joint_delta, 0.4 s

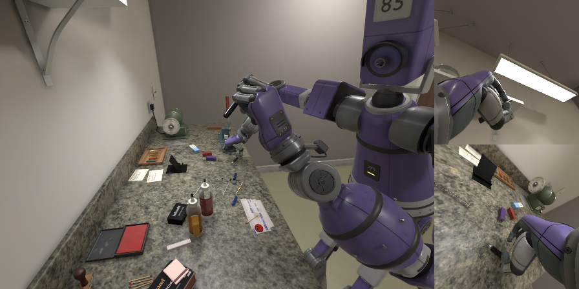R joints 44 96 -40 130 45 -86 96, 348 -460 31, -17 -12 -98, 59 -81 0, 14, tips 17 27 106, 17 68 108, 6 43 74, -10 40 66. L joints 77 25 -37 100 15 13 73, 551 -24 428, 26 -95 16, -25 -23 -94, 0, tips 20 -37 106, 19 -53 107, 6 -45 63, -11 -44 56. Torso joints 446. Camera 746 354 503, -32 -85 -41, -93 37 -4

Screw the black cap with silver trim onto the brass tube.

R493488494497486498509501t500499500m500500500r500500500 Lt499494498i502508493m500500499r500500499
